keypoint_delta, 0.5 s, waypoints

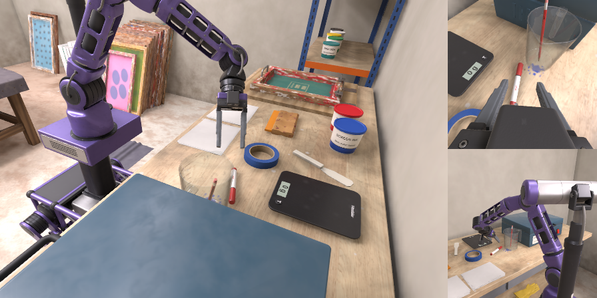R 38 378 576, 0 72 -69, -100 -1 -1, 52. Camera 493, 3 57 82, 100 -5 0

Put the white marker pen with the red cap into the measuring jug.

R522541510487505501487505512
